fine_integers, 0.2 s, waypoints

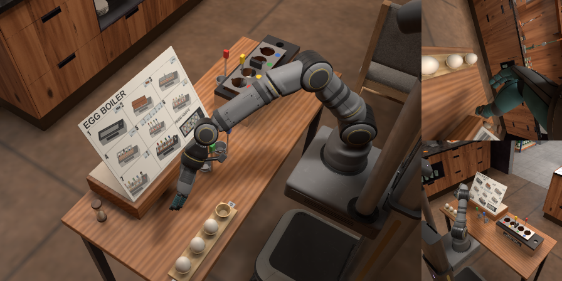R 393 441 173, 35 10 -93, -32 95 -2, 54, tips 12 6 105, 18 72 105, 4 73 105. Base. Camera -34 925 1180, 35 -54 -77, -84 -54 -1
39314,44057,17325,-4577,27370,543,5365,1226,621,10472,1778,7230,10509,370,7263,10522,0,0,0

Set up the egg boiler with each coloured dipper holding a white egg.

35019,48725,14991,-7497,26721,1297,5374,1233,674,10470,1774,7196,10506,375,7238,10523,15,1,-1
